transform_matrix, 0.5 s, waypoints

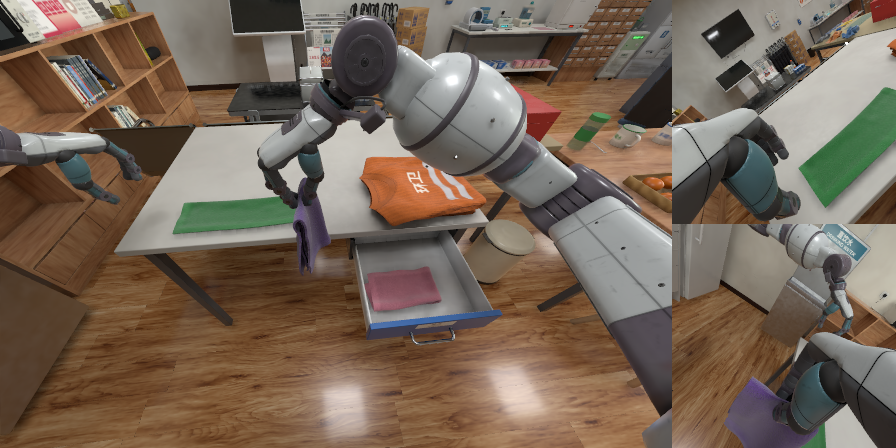R 557 39 1052, 0 0 -100, 1 100 0, 4, tips 20 38 153, 25 64 155, 6 62 154. L 692 457 1012, 13 -3 -99, -97 21 -14, 53, tips 21 -21 154, 30 -95 155, 6 -95 154. Base. Head -6 49. Camera 225 -8 1350, 66 -6 -75, -10 -100 0
right matrix: -1.000 0.008 0.003 0.557 0.008 1.000 0.001 0.039 -0.003 0.001 -1.000 1.052; gripper: 0.004; thumb: 0.020 0.038 0.153; index: 0.025 0.064 0.155; middle: 0.006 0.062 0.154
left matrix: -0.216 -0.968 0.131 0.692 -0.976 0.213 -0.033 0.457 0.004 -0.135 -0.991 1.012; gripper: 0.053; thumb: 0.021 -0.021 0.154; index: 0.030 -0.095 0.155; middle: 0.006 -0.095 0.154
base: 0.000 0.000 0.000
head: -0.098 0.851

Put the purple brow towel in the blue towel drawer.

right matrix: -1.000 0.000 0.007 0.531 0.001 0.980 0.199 -0.101 -0.007 0.199 -0.980 0.911; gripper: 0.000; thumb: 0.024 0.068 0.143; index: 0.029 0.044 0.147; middle: 0.007 0.052 0.150
left matrix: -0.215 -0.968 0.131 0.692 -0.977 0.213 -0.032 0.457 0.003 -0.134 -0.991 1.012; index: 0.030 -0.095 0.154
head: -0.099 0.852
